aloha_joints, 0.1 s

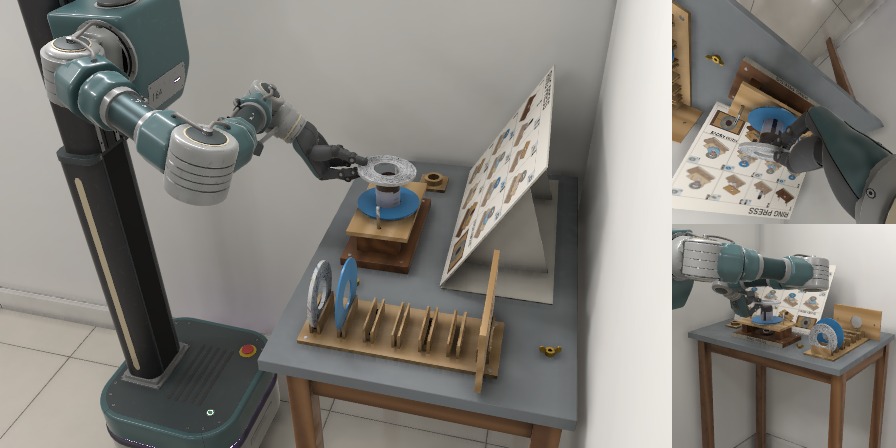R joints 80 28 -103 128 20 -88 -69, 504 15 927, 100 3 -4, -5 18 -98, 2, tips 15 35 125, 25 49 125, 5 54 125, -10 43 56, -22 42 51. Torso joints 651. Base. Camera 842 -1023 1540, -29 77 -56, 95 32 -5
[1.390, 0.484, -1.796, 2.242, 0.352, -1.530, -1.197, 0.02, 0.015, 0.035, 0.125, 0.025, 0.049, 0.125, 0.005, 0.054, 0.125, -0.010, 0.043, 0.056, -0.022, 0.042, 0.051, 0.651, 0.000, 0.000, 0.000]

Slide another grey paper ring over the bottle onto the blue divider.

[1.370, 0.494, -1.808, 2.238, 0.310, -1.507, -1.181, 0.00, 0.024, 0.062, 0.114, 0.020, 0.035, 0.119, 0.005, 0.046, 0.121, -0.011, 0.042, 0.056, -0.021, 0.042, 0.051, 0.651, 0.000, 0.000, 0.000]
